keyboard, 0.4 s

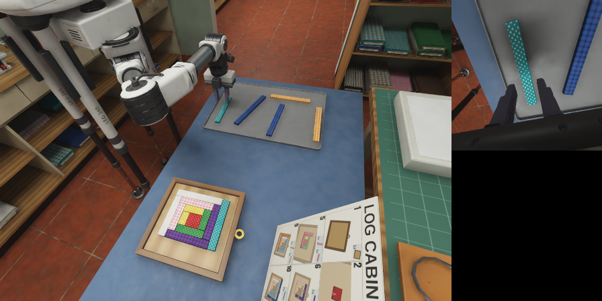R -64 564 750, -1 100 -1, 95 0 -32, 32. Base. Camera 638, -7 77 64, 100 9 0

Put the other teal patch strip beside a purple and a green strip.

> f4 w8
